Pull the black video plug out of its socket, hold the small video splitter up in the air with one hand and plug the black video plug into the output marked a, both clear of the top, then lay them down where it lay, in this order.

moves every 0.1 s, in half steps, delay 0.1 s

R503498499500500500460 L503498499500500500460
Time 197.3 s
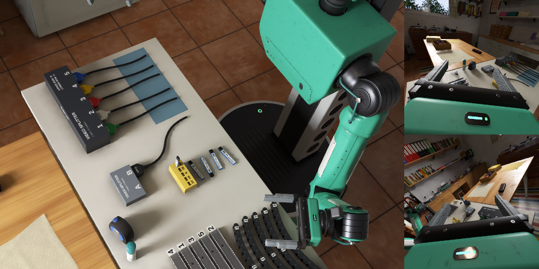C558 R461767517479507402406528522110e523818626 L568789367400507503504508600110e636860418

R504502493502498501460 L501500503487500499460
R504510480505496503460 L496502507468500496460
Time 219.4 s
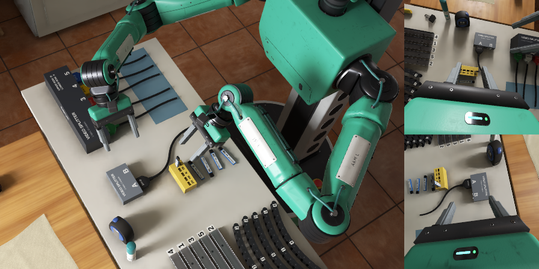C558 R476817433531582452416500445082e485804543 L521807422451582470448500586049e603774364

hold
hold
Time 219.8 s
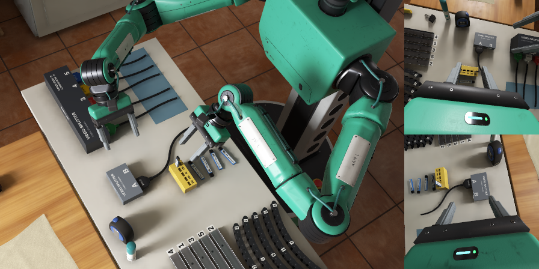C558 R476817433532582452416500445082e485803543 L521807422451582470448500586049e603774364

hold
hold
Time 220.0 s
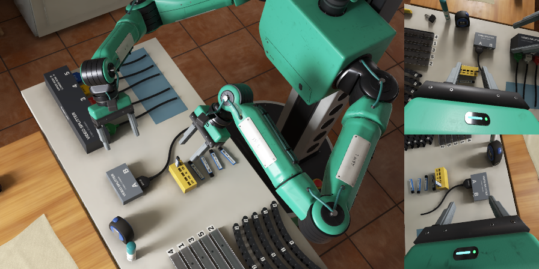C558 R476817433532582452416500445082e485803543 L521807422451582470448500586049e603774364

hold
hold
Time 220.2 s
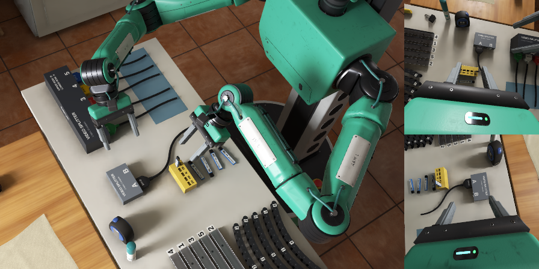C558 R476817433532582452416500445082e485803543 L521807422451582470448500586049e603774364

done
